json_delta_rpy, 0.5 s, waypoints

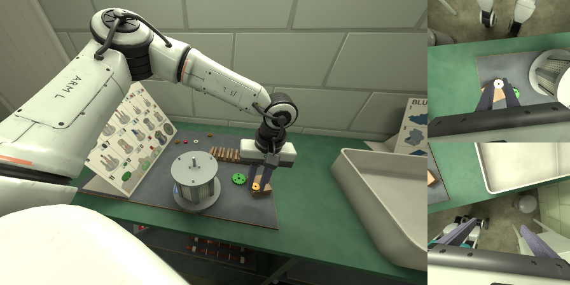R 384 -349 289, 0 0 -100, 0 -100 0, 128. L 445 78 102, 1 0 -100, -42 91 -1, 25. Head 32 38. Camera 143 46 489, 67 42 -62, 53 -85 0

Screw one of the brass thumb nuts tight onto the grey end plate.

{"right": {"position": {"x": 0.0, "y": 0.3, "z": 0.2}, "rotation": {"roll": 0.0, "pitch": 0.0, "yaw": -0.1}}, "left": {"position": {"x": -5.4, "y": 93.7, "z": 68.2}, "rotation": {"roll": 0.1, "pitch": 0.3, "yaw": 31.5}, "grip": 0.13}}
